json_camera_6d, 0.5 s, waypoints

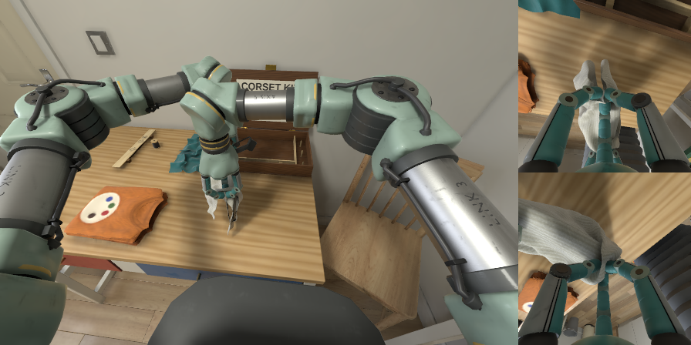R -88 54 511, 1 73 69, 12 68 -72, 5, tips 0 -14 145, 7 4 144, -10 3 145. L -106 -44 614, 1 73 68, 80 -42 44, 5, tips 0 8 146, 9 -6 147, -10 -6 145. Base. Camera 553, 0 -73 -68
{"right": {"position": [-0.088, 0.054, 0.511], "rotation": [0.992, -0.095, 0.081, 0.124, 0.679, -0.724], "gripper": 0.005, "thumb": [0.000, -0.014, 0.145], "index": [0.007, 0.004, 0.144], "middle": [-0.010, 0.003, 0.145]}, "left": {"position": [-0.106, -0.044, 0.614], "rotation": [-0.604, -0.538, 0.588, 0.797, -0.419, 0.435], "gripper": 0.005, "thumb": [0.000, 0.008, 0.146], "index": [0.009, -0.006, 0.147], "middle": [-0.010, -0.006, 0.145]}, "base": [0.000, 0.000, 0.000]}

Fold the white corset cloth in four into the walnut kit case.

{"right": {"position": [-0.008, -0.004, 0.488], "rotation": [0.860, -0.387, 0.333, 0.508, 0.586, -0.631], "gripper": 0.000, "thumb": [0.000, -0.003, 0.139], "index": [-0.009, -0.005, 0.134], "middle": [0.008, -0.005, 0.134]}, "left": {"position": [-0.080, -0.090, 0.578], "rotation": [-0.869, -0.315, 0.381, 0.493, -0.623, 0.608], "gripper": 0.004, "thumb": [0.000, -0.007, 0.137], "index": [-0.012, 0.007, 0.132], "middle": [0.007, 0.004, 0.134]}, "base": [0.000, 0.000, 0.000]}
